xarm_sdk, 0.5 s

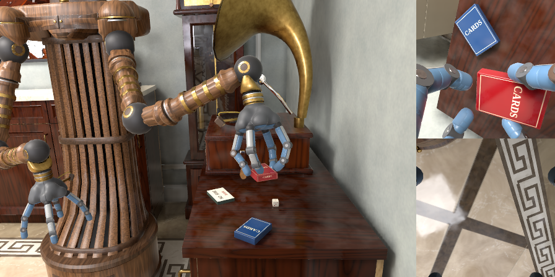R 485 74 600, 4 11 -99, 91 40 8, 195, tips 0 -110 179, 109 0 179, 0 109 179, -109 0 179. L 632 803 869, 34 14 -93, -36 -89 -27, 68, tips 0 51 179, 36 0 175, 0 -37 176, -51 -5 178. Camera 1488 723 1197, -96 -8 -27, -7 100 -4
right.set_servo_cartesian([484.8, 73.7, 600.3, 175.4, -4.9, 114.3])
right.set_gripper_position(850)
right.move_thumb(0.0, -109.6, 178.9)
right.move_index(109.4, 0.0, 179.0)
right.move_middle(0.0, 109.4, 179.0)
right.move_ring(-109.4, 0.0, 179.0)
left.set_servo_cartesian([631.9, 803.2, 868.9, -164.0, -14.9, -26.4])
left.set_gripper_position(297)
left.move_thumb(0.0, 51.1, 178.9)
left.move_index(35.8, 0.0, 175.2)
left.move_middle(0.0, -36.8, 175.7)
left.move_ring(-51.4, -5.0, 178.5)

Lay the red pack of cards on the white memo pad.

right.set_servo_cartesian([484.8, 73.7, 600.3, 175.2, -4.9, 114.3])
left.set_servo_cartesian([562.0, 716.3, 877.9, -165.1, -14.8, -18.6])
left.set_gripper_position(233)
left.move_thumb(0.0, 43.1, 176.8)
left.move_index(35.9, 0.0, 175.8)
left.move_middle(0.0, -36.5, 175.6)
left.move_ring(-40.4, 6.0, 175.5)
